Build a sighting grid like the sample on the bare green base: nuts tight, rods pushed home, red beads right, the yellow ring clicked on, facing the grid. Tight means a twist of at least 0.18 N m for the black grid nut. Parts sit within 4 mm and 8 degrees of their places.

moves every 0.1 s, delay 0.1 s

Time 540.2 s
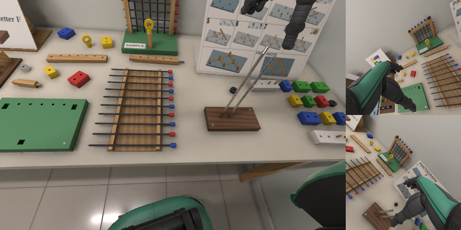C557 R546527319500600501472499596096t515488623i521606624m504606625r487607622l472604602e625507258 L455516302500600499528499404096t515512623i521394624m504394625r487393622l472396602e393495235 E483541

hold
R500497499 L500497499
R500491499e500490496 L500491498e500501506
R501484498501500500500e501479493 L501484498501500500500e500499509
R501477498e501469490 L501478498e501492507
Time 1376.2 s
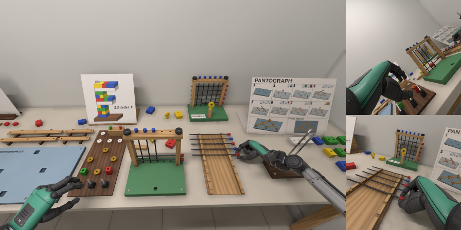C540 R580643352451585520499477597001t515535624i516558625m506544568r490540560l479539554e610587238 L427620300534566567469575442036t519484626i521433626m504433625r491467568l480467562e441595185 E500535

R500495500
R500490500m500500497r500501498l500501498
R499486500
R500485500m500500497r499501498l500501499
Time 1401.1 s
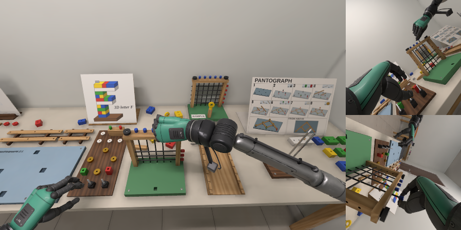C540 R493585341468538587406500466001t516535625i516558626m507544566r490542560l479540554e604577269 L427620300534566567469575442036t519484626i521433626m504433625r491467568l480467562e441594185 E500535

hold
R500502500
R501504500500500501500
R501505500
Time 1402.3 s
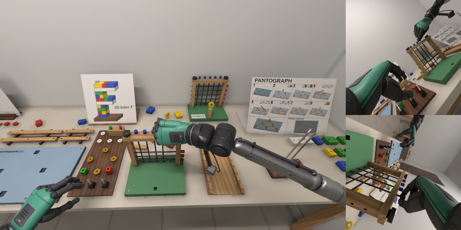C540 R493588341468538587406499466000t515538624i516555625m507544566r490541559l479540554e604578268 L427620300534566567469575442036t519484626i521433626m504433625r491467568l480467562e441595185 E500535

Rm499500500l501500500
Rr500500501l501499501
Rm500500501
R500500500l500500501
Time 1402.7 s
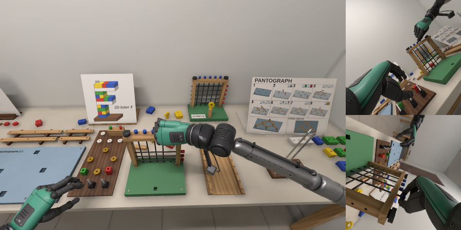C540 R493589341468537587406499466000t516538623i516555625m506544566r490542558l479541553e604578268 L427620300534566567469575442036t519484626i521433626m504433625r491467568l480467562e441595185 E500535

R500503502499500500500
R500506504498500500500t500502500
R500507505497500500500
R500506504497500499500
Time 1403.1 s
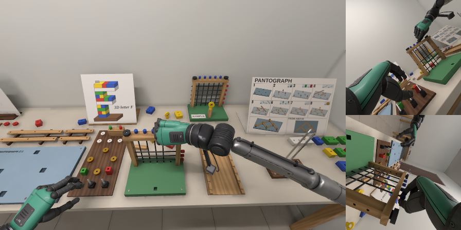C540 R493590342468539586406498466000t516538623i516555625m507544567r490542559l478541554e604578269 L427620300534566567469575442036t519484626i521433626m504433625r491467568l480467562e441595185 E500535

R500503502
R500501501
Rt500503499
hold
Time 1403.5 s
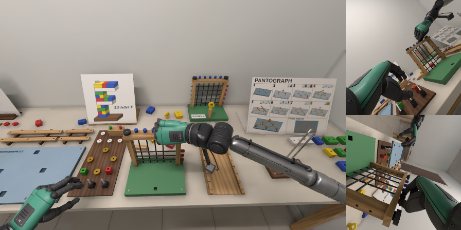C540 R493591343468541585406498466000t516538624i516555625m507544567r490542559l478541554e603577270 L427620300534566567469575442036t519484626i521433626m504433625r491467568l480467562e441594185 E500535

hold
R501500499t500501500i500499500
Rt500499500i500499500
R501500499i500501500
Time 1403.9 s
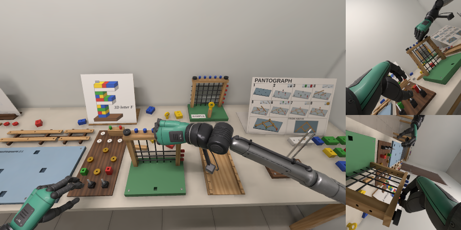C540 R493591343468541585406498466000t515539624i516555625m507544567r490542559l478541554e603577269 L427620300534566567469575442036t519484626i521433626m504433625r491467568l480467562e441595185 E500535

Rt500498500i500501500
Rt500497500i500502500
R501499498t500496500i499503500
R504494490499501501500t500494501i499507500m500500502r500500502l500500502
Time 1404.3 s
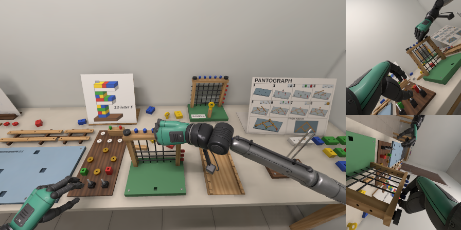C540 R494591343468541585406498466000t515536624i516557625m507544567r490542559l478541554e603577269 L427620300534566567469575442036t519484626i521433626m504433625r491467568l480467562e441595185 E500535

R508490482i499508500r500499504
R512488485496505504500i499507500r500499504l500500503
R514489495493509507500t500498500i500504500m500500502r500498503
R514492504490512509500i500501500r500499503l500500502
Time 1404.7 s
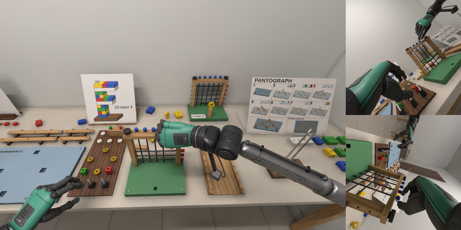C540 R497588337471543585405493470008t515531625i515565625m507544569r490541563l478541557e606577265 L427620300534566567469575442036t519484626i521433626m504433625r491467568l480467562e441595185 E500535

R513493510489513509500i500498500m499500502r500500502
R513493511489513510500m499500502r500500502
R513493511489513510500l500499501
R513494510489513510500m500500502
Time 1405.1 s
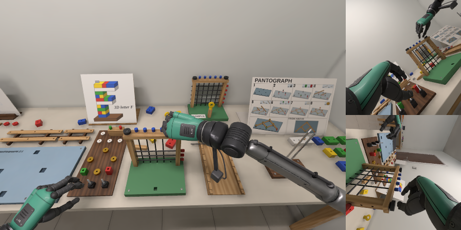C540 R503586341479553582403477490009t515530624i515565625m506544571r490540566l478541558e606581261 L427620300534566567469575442036t519484626i521433626m504433625r491467568l480467562e441594185 E500535

R513494510490513509500m500500502
R514495511490514509500m500500502l501499501
R515496511489514509500m500500502
R517498511489513510500
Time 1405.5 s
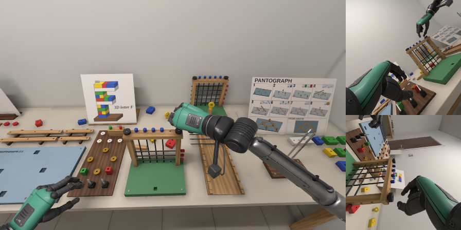C540 R509584345486563576408464513009t515530624i515564625m506544573r490540566l478539559e603586259 L427620300534566567469575442036t519484626i521433626m504433625r491467568l480467562e441595185 E500535

R518500511490513510500
R520503511490513509500
R522505511489513509500
R524507512489513509500
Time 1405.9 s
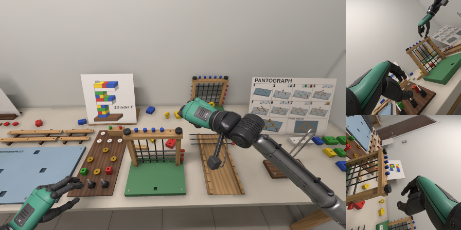C540 R517585349490572568418455535008t515530624i515564625m506544574r490540566l479539560e601589256 L427620300534566567469575442036t519484626i521433626m504433625r491467568l480467562e441595185 E500535

R525510512489513509500
R527513511490514509500
R530517511490514510500
R533521511489513510500
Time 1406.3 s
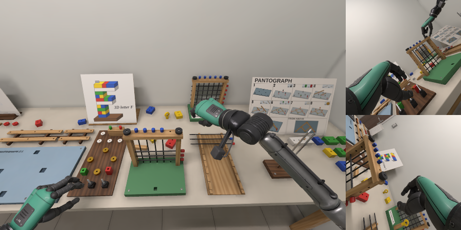C540 R528590353491581558433452556008t515530624i515564625m506544574r490540566l479539560e600591253 L427620300534566567469575442036t519484626i521433626m504433625r491467568l480467562e441595185 E500535

R535524512489513509500
R537527512489513509500
R539529511490513509500
R541530511490513509500
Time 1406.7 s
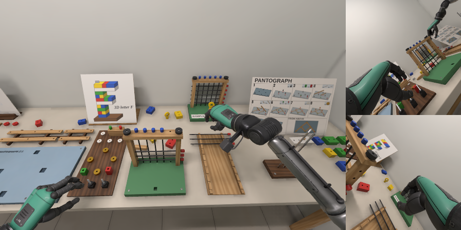C540 R543600358488588547451454574008t515530624i515564625m506544574r490540566l479539560e601593248 L427620300534566567469575442036t519484626i521433626m504433625r491467568l480467562e441595185 E500535

R541531511489513509500
R540532512489513509500
R541532512489514509500
R541532511489514510500
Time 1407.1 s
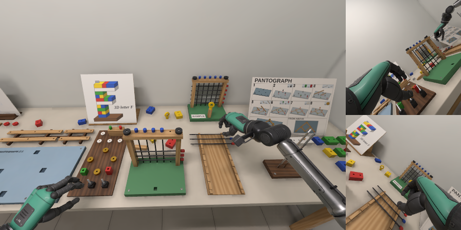C540 R559614362484592535472461588008t515530624i515564625m506544574r490540566l479539560e602593245 L427620300534566567469575442036t519484626i521433626m504433625r491467568l480467562e441595185 E500535

R540531511490513509500
R538533511490512509500
R534534510491511508500
R522531506495507505500
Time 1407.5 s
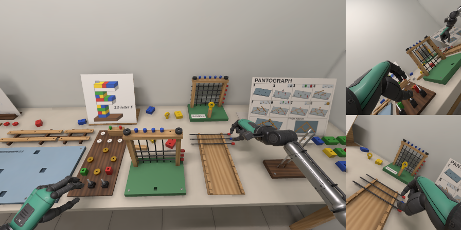C540 R575627366476594525493473596008t515530624i515564625m506544574r490540566l479539560e601593247 L427620300534566567469575442036t519484626i521433626m504433625r491467568l480467562e441594185 E500535

R510525502498503501500
R502516500499501500500
R501508500
hold
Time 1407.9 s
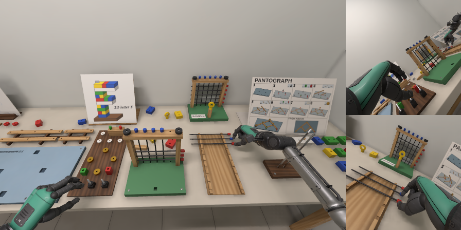C540 R579636367474594522499477597008t515530624i515564625m506544574r490540566l479539560e599593249 L427620300534566567469575442036t519484626i521433626m504433625r491467568l480467562e441595185 E500535

R500501500
hold
R500500500
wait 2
R501503500
R501506500
